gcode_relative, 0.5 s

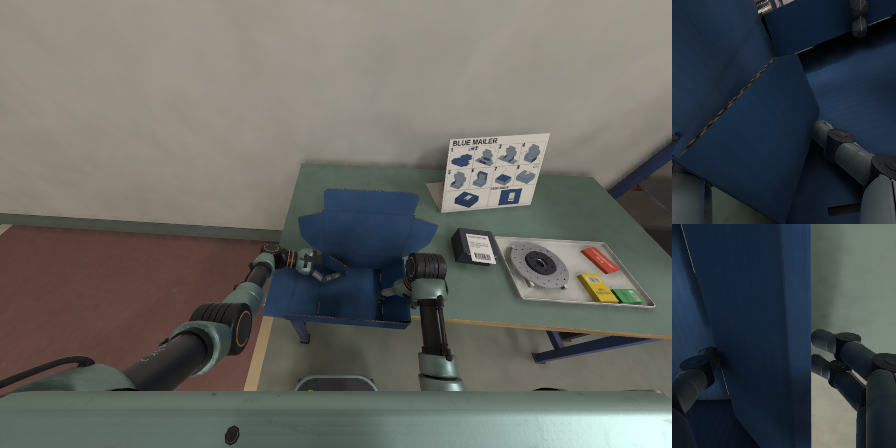R 376 -201 833, 0 4 -100, -10 -99 -4, 72, tips 0 -61 145, 12 30 146, -12 26 146. L 508 -5 826, 0 -96 -28, -91 11 -40, 41, tips 0 31 145, 12 -28 147, -12 -26 147. Base. Head 0 52. Camera 128 1 1544, 62 0 -78, 0 -100 0

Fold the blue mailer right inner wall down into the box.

T1 G91 G1 X0.3 Y-1.6 Z-10.7 A-2.2 B0.3 C0.3 S62.7
T1 M100 (index) 0.0 -5.9 0.0
T1 M100 (middle) 0.0 -5.5 -0.1
T2 G91 G1 X0.0 Y0.0 Z0.0 A0.0 B0.0 C0.0 S43.6
